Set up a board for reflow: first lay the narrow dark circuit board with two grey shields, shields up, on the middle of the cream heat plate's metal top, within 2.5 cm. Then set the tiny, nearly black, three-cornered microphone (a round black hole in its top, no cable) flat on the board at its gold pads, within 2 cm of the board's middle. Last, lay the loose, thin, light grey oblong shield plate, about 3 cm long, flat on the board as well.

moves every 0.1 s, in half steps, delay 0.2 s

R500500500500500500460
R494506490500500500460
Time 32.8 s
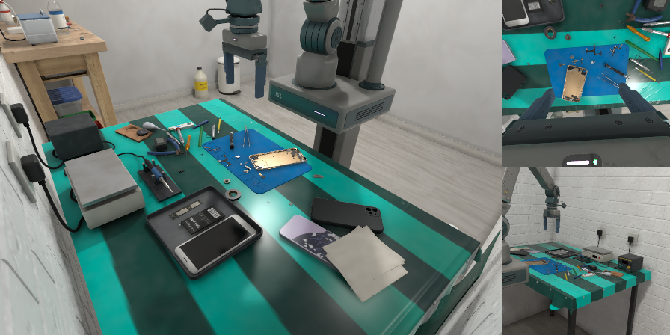C535 R497561422500600500439500579110e538454484

R484518474500498500460
R472534454500498500464
R460546437500496500500
R452552426500496500500
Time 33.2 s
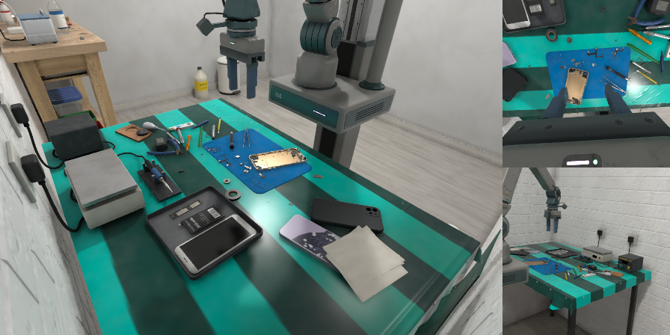C535 R494564417500600500438500578036e534457479

R450556423500496500500
R450556423499496502500
R450556423499496502500
R451556421499494502500
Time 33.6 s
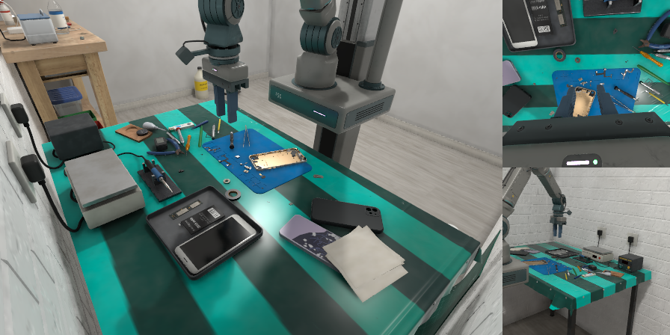C535 R484577399500600501435500576036e523468464

R451556421
R451556421498496499500
R451556421498496499500
R454560427499494502500
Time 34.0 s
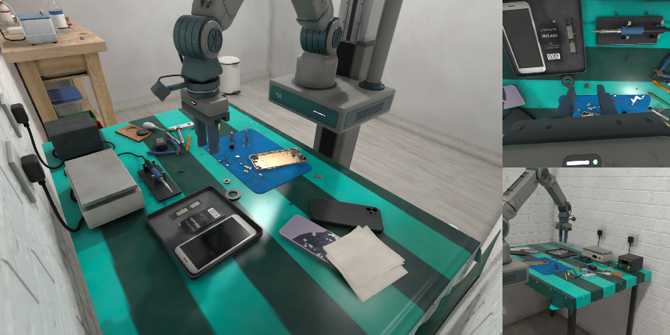C535 R475587385500600501433500575036e514484450

R460566434499494502500
R471562451
R481554472
R492532489499498502500
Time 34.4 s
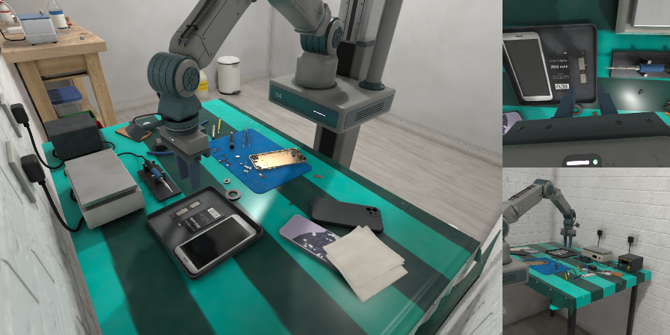C535 R467601371500600501431500572036e507503440

R497514496
hold
hold
R498516499498500499488
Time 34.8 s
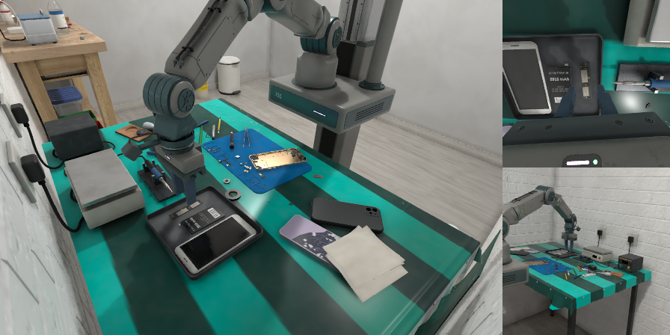C535 R466604370500600500430499572036e507507438

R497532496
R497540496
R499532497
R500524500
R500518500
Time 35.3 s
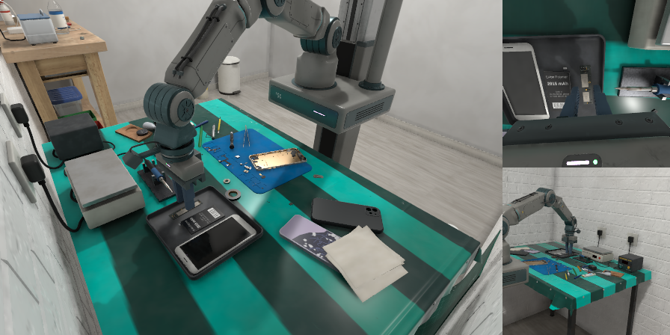C535 R466610369500600500430500572024e506512437

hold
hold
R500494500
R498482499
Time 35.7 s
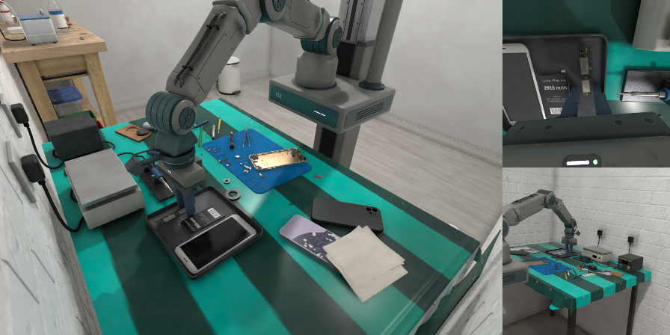C535 R466612369500600500430500572024e505513436

R488472489500502500500
R474470480500502500512
R472480476
R476488481
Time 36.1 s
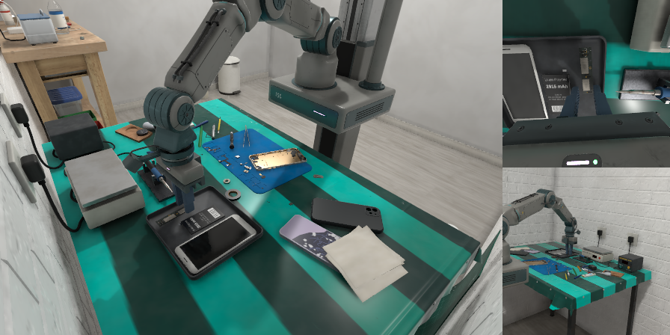C535 R464608368500600500431500572024e505514436

R486494488500502500500
hold
hold
hold
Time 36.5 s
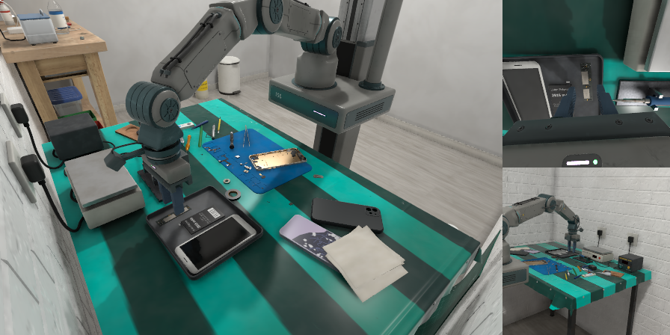C535 R460606364500600500432500573036e504519435

hold
hold
R500512500500500500488
R500524500
R500530500
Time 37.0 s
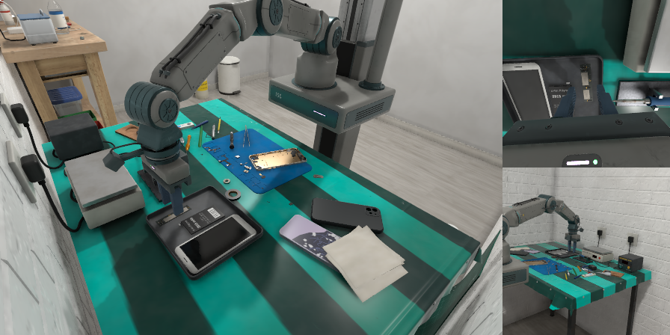C535 R460607364500600500432500573036e504519435

R500524500
R500520500
R500514500
R500508500
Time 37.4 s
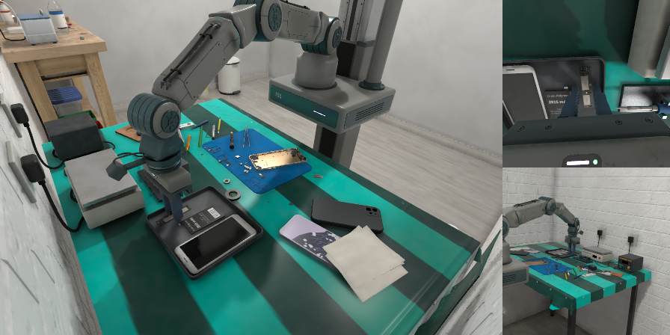C535 R460613364500600500432500573024e504523434

hold
hold
R500506500500500500493
hold
hold
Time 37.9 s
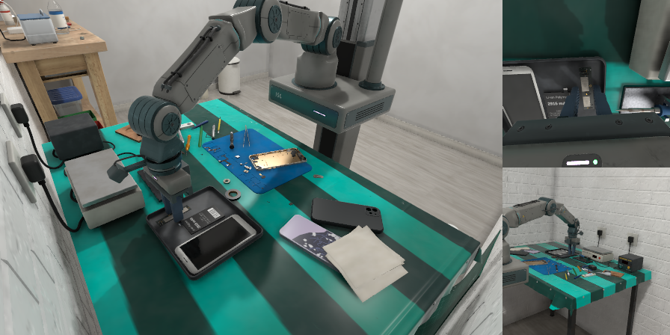C535 R460613364500600500432500573024e504523434

hold
R499498502
R499486502
R498462499499500502500
R500436500498500504500
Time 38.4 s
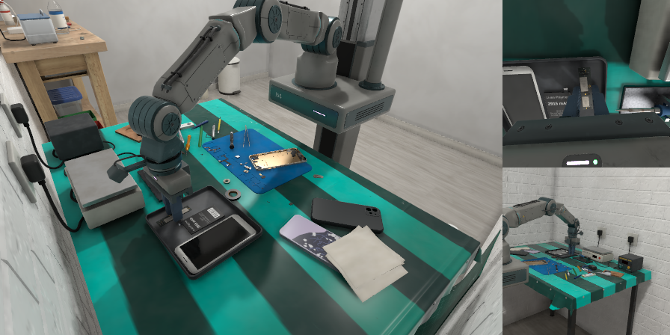C535 R460612364500600500432500573019e504522434

R491418504495502504500
R476408512495504506500
R452416523494504508500
R431436534494502508500
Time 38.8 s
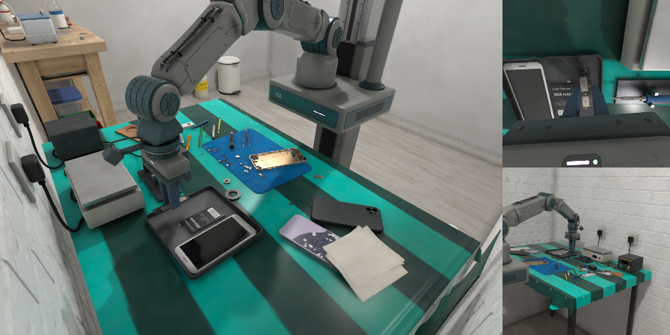C535 R459599365498600498432500574019e505511437

R412460540495502506500
R401476544495504506500
R399490543495504506500
R399498540494502508500
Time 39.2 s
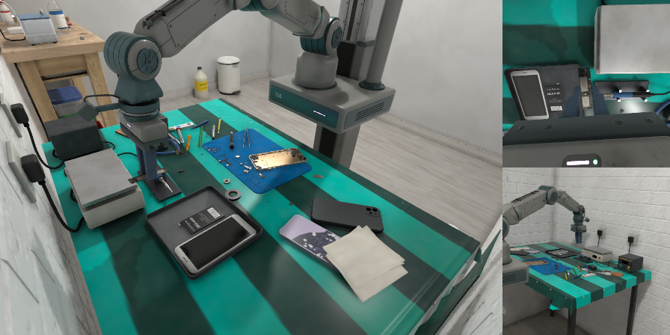C535 R444587371492600493434500575019e499508444

R400502537494502508500
R408506536495502506500
R429512529495502506500
R455524517495502506500
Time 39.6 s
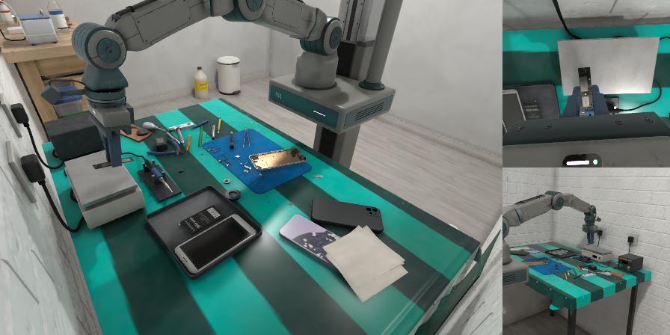C535 R423587379488599489435500576019e491518448

R479528505
R492528503
R497524501
R500516500
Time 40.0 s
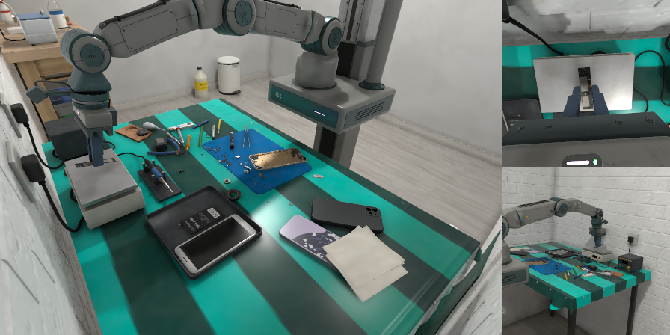C535 R414592382485598487436500577019e488523449

R501514498499500502506
R501512498
R500508500
hold
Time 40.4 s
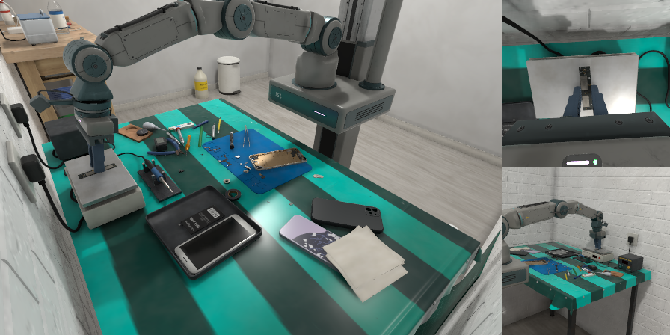C535 R414595382484598486436500577025e488523449

hold
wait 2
R500490500500504500500
R502474501500508500500
R510462507500516500500
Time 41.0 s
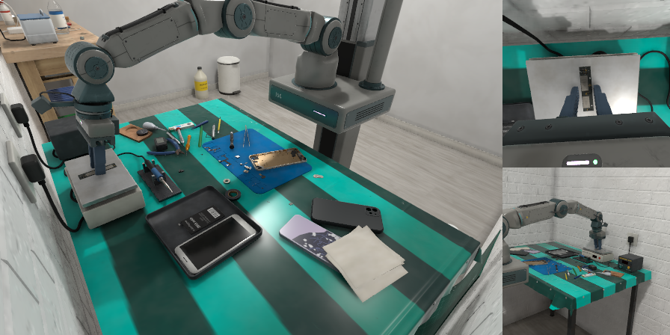C535 R414595382484598486437500577025e488523449

R521464515500526500500
R541478525499534502500
R559490535499536502500
R570500543499536502500
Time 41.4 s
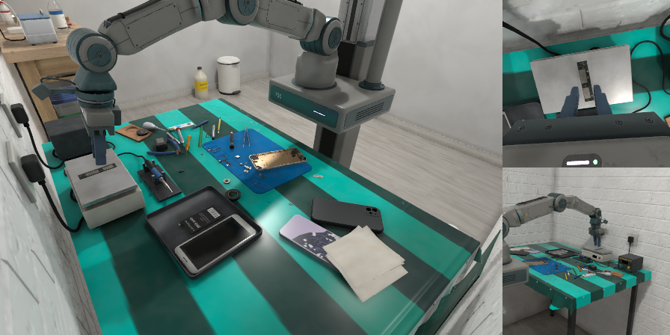C535 R420588386481598489453500588025e492510450

R570510547499538502500
R572518548502538501500
R572522548502538501500
R571524545500536500500
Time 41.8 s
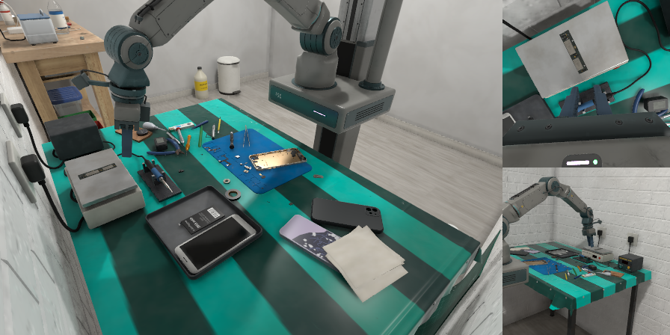C535 R433590394477597494475500597025e503492451

R569526545499536502500
R564530542501538503500
R558536536502538501500
R540544527502536501500
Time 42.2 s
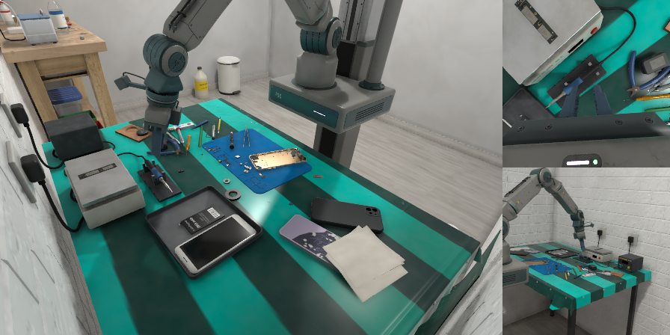C535 R447595404475597500501501600025e514484449

R524548519502532501500
R512546508502526501500
R505536503500518500500
R500520500500510500500
